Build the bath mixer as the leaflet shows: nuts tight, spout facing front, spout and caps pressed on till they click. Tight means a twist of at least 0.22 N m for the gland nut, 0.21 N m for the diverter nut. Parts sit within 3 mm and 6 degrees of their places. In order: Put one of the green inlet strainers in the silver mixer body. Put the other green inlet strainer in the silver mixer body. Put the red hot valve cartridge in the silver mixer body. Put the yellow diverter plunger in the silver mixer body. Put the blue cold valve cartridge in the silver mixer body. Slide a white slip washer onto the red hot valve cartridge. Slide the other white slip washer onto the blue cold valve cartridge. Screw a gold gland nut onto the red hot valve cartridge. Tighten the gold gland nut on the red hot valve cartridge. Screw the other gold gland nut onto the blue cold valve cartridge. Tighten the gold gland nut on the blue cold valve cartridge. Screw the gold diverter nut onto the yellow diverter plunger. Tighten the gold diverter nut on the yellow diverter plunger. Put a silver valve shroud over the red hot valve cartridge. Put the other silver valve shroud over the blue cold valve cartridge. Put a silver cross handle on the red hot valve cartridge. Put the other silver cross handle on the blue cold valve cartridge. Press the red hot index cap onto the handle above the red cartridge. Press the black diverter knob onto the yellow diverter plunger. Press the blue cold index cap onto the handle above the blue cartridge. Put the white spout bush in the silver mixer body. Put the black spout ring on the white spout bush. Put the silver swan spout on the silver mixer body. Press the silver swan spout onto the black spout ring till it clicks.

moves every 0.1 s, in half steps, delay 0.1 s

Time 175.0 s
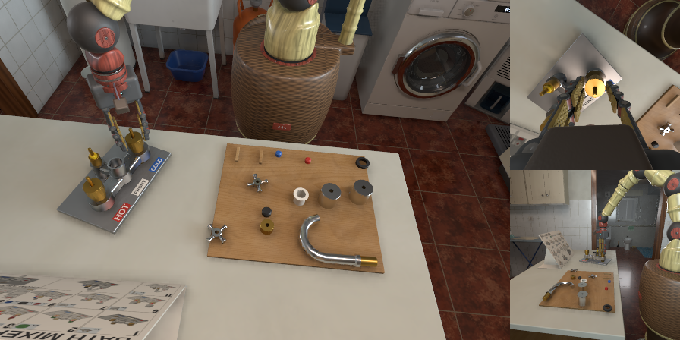C553 R434646381498600500588501548048e492509437

R504496503
hold
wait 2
R502482504
R505464502
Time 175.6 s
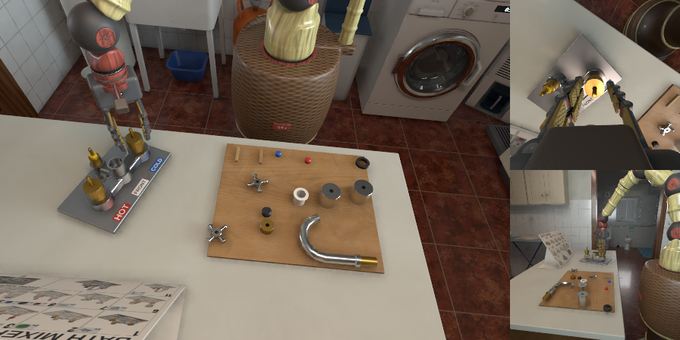C553 R434646381498600500588501547049e492509437

R513440495
R525426488500500500494
R542438477500494500500
R556464469500484500500
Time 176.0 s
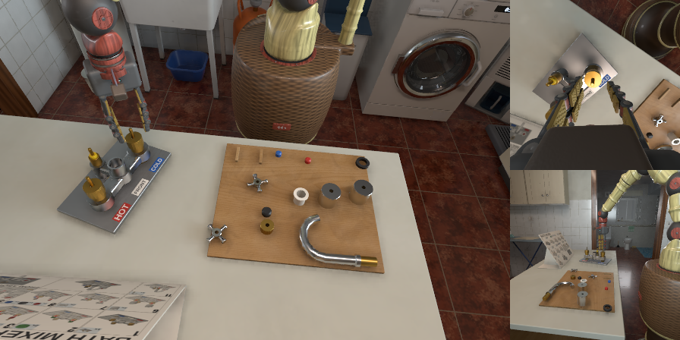C553 R436635380498600500588502547049e497504441

R553488471501456497500
R547500474501428497500
R561512466501418497500
R586518453499420498500
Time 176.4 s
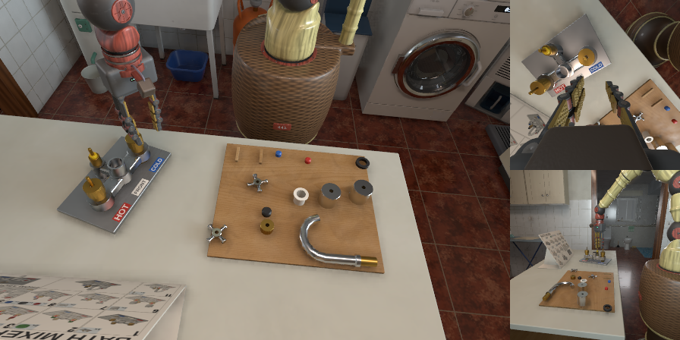C553 R447631374499600500569501572043e502502440

R604522445500418500500
R612522438500412500500
R613522436499410498500
R611524437499410498500
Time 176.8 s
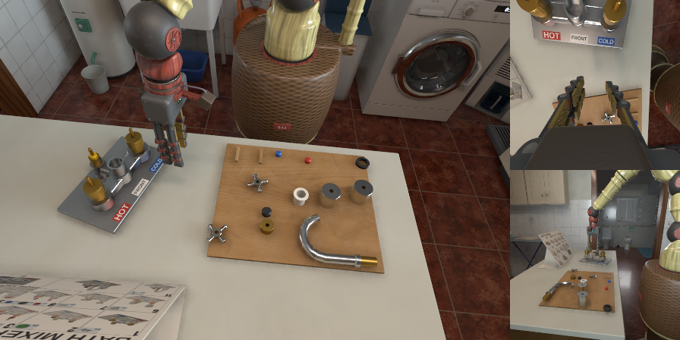C553 R468636362498600501512500599043e510503434

R611524437501410497500
R613522436501410497500
R611522437498410496500
R606522439498414496500
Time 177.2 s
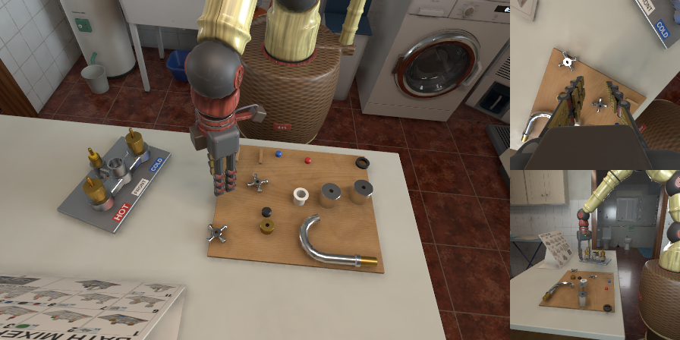C553 R489641350499600501454498589043e518506424

R593520449499422498500
R575518459499434498500
R553520471499454498500
R533524482498476496500
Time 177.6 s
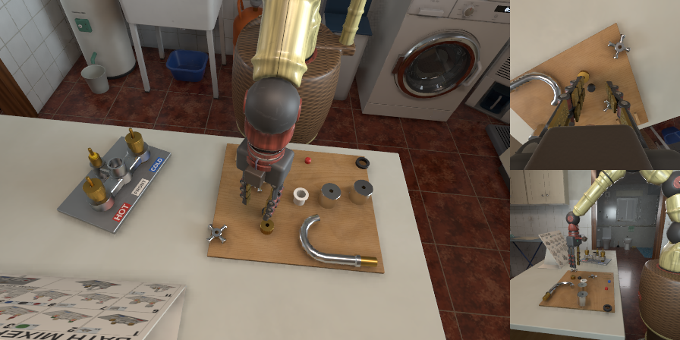C553 R513647337499600501409498541043e525511416

R516524491498490496500
R504518498499498498500
R498508501
hold
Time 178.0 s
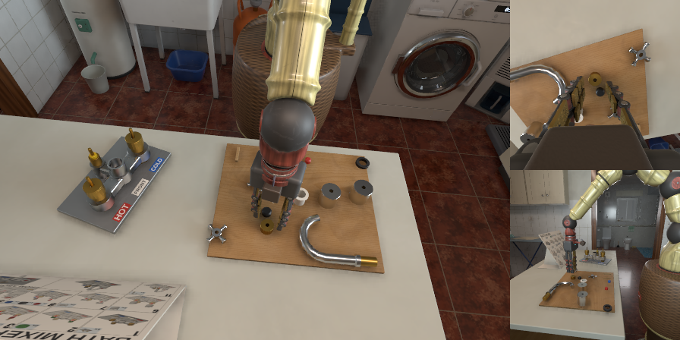C553 R518652334500600501405499530043e527514412

hold
hold
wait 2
R496498502
hold
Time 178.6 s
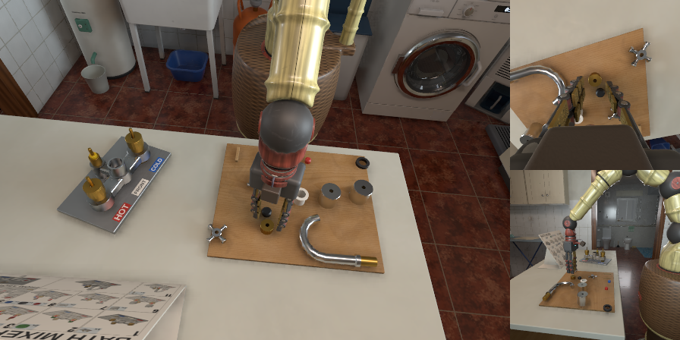C553 R518653334500600501405500530043e527514412

R496496502
hold
R499496503
R499500503
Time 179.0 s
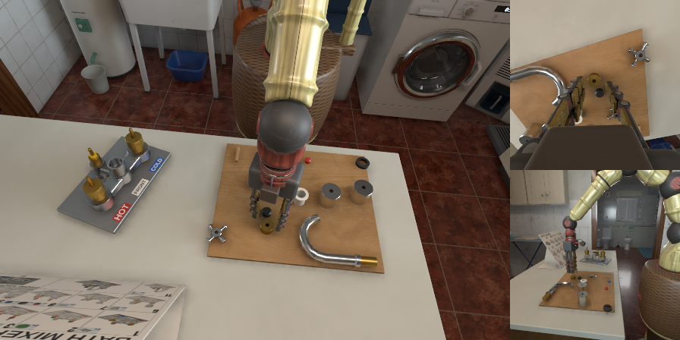C553 R517653334500600501405500530043e527514412

R501512502
R501524502
R501534502
R501534502
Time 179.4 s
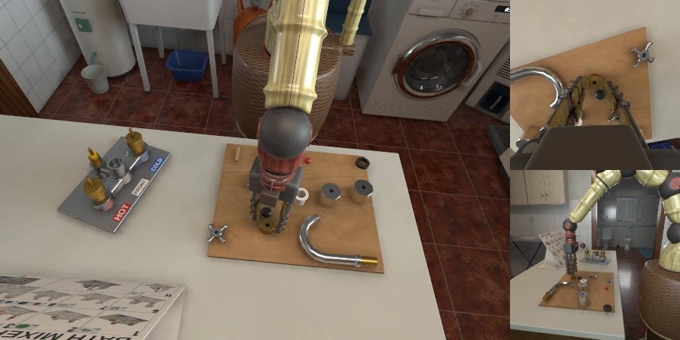C553 R517656334500600501405500530043e527516410

R499528503
R499520503
R499508503
hold
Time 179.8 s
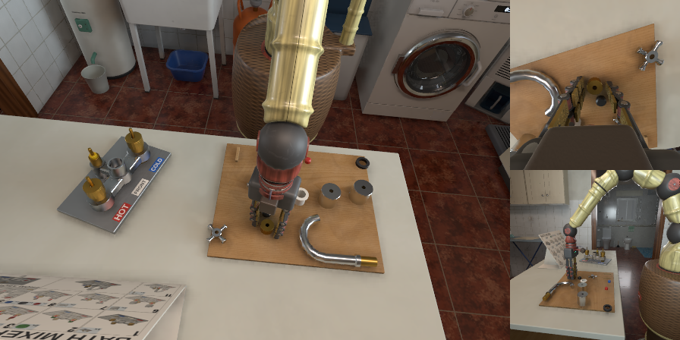C553 R518663334500600501405500530043e526519407

hold
R499498503499500498476
hold
R499498503500500500500
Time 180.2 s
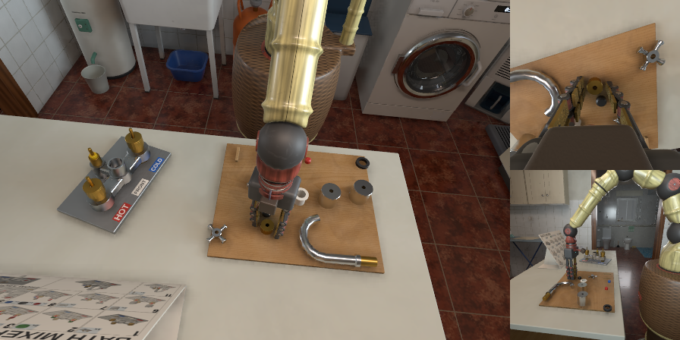C553 R518663334501600500405500530043e526520407

hold
hold
hold
R498496501
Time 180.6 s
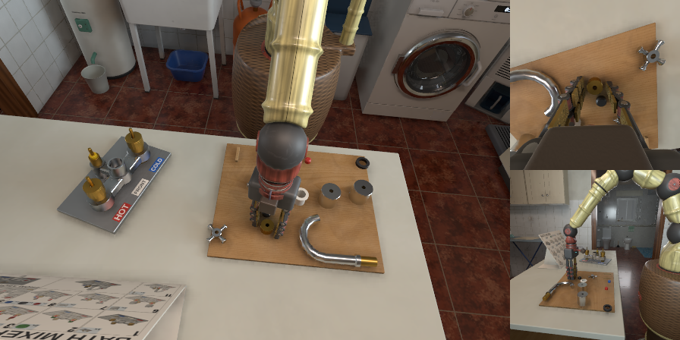C553 R518663334500600501405500530043e526520407

hold
hold
hold
hold
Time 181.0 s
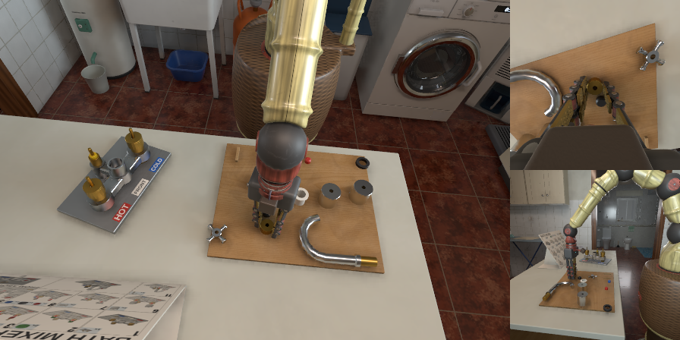C553 R518663334500600501405500530030e526520407

hold
hold
hold
R497482504
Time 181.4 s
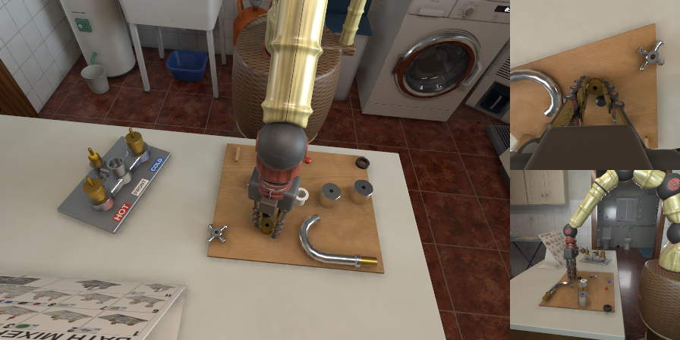C553 R518663334500600501405500530030e526520407

R493466504
R475454509500494500500
R455452518500486500500
R439460522500464500500
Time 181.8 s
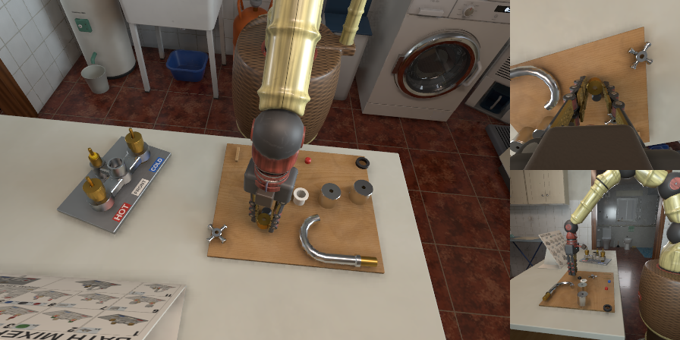C553 R514657335500600500404500527030e525516410

R428472526500442500500
R408476532500430500500
R389470538500426500500
R378468544501422502500
